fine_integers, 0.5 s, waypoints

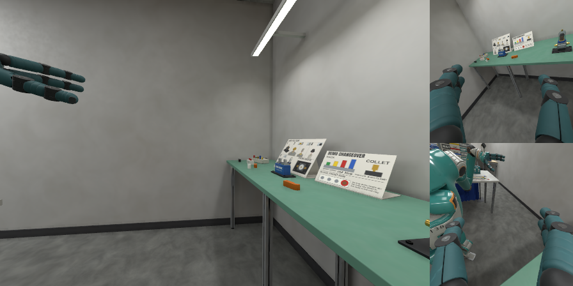R 402 -56 363, -28 91 -32, 91 36 22, 126, tips 0 -75 146, 12 74 147, -12 74 147. L 183 463 358, 99 -7 -14, -12 -89 -44, 126, tips 0 75 145, 12 -74 147, -12 -74 147. Base. Head 44 1. Camera 172 62 256, 72 69 -2, 70 -72 0
40164,-5618,36329,-10045,-17630,-10023,12610,0,-7490,14558,1151,7362,14674,-1152,7362,14675,18307,46343,35763,-21201,5691,-18786,12610,0,7514,14544,1151,-7409,14653,-1152,-7409,14653,0,0,0,7685,204

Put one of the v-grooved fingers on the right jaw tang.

40197,-5472,36382,-10051,-17640,-10013,12610,0,-7487,14560,1152,7360,14675,-1151,7360,14675,18387,46493,35728,-21206,5686,-18804,12610,0,7516,14544,1152,-7410,14652,-1152,-7410,14652,11044,9228,2430,7686,205
